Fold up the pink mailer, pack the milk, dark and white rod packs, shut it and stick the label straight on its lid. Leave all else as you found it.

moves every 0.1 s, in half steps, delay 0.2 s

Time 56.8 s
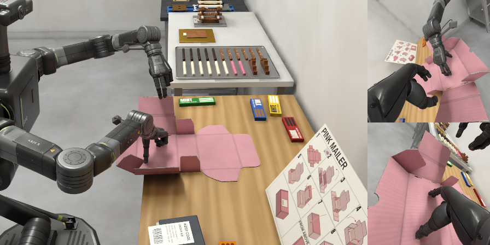C532 R470719547501600501538499593096t515488623i523605625m506607625r490540566l479539559e427666454 L479678584515599497476507597049t515485624i523421626m506422625r490460566l479461560e412659653

L553524481507510495500t500497500m500503500
L547532489505508496500t500501500i500501500m500501500
L541534495t500496499i500503499m500502499
L537536499t500499500i500501500m500499500
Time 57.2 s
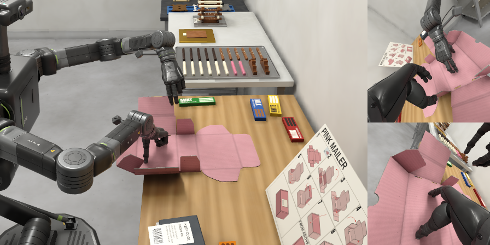C532 R470719547501600501538498593096t515488623i523605625m506607625r490540566l479539559e427666454 L490682580517599500484502599043t515482624i523424626m506425625r490460566l479461560e419658643

L532536499m500499500
L531538501
L532538503
Rm500495502 L532538503
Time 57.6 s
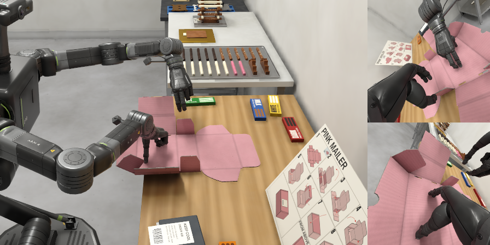C532 R470719547501600501538498593096t515488623i523605625m506607625r490540566l479539559e427666454 L497690580517598500485502599042t515481624i523425626m506425625r490460566l479461560e422661638

L521526502
L511512501
L502500501
hold
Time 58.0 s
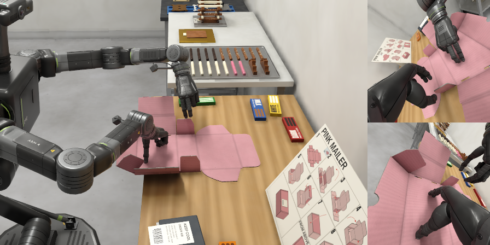C532 R470719547501600501537498593096t515488623i523605625m506607625r490540566l479539559e427666454 L502695580517598501485502599042t515481624i523425626m506424625r490460566l479461560e424663634

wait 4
Rm501495502 L497498501
hold
hold
L500498500
